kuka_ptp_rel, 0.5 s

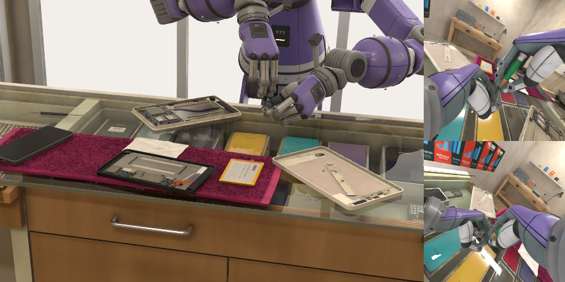R joints 109 13 -68 73 53 -74 36, 656 34 92, 5 2 -100, 94 34 6, 1, tips 16 39 124, 24 56 126, 6 52 125, -10 42 58. L joints 85 38 -62 88 59 -27 79, 660 30 46, 16 -88 -45, -98 -17 0, 0, tips 17 -38 106, 19 -51 108, 7 -44 65, -10 -41 57. Torso joints 421. Camera 1964 187 538, -90 -18 -39, -20 98 2

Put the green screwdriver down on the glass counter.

R: PTP_REL {A1 0.62, A2 -0.25, A3 0.35, A4 -0.51, A5 0.41, A6 -0.45, A7 -0.42}
R: GRIP(0.0)
R: SET_thumb({thumb_x -0.2, thumb_y -2.3, thumb_z 0.2})
R: SET_index({index_x 0.5, index_y 3.0, index_z 0.9})
R: SET_ring({ring_x 0.0, ring_y -1.0, ring_z 3.5})
L: SET_thumb({thumb_x 0.9, thumb_y -1.0, thumb_z -1.0})
L: SET_middle({middle_x 0.0, middle_y -1.0, middle_z -0.8})
L: SET_ring({ring_x 0.0, ring_y -2.1, ring_z -1.0})
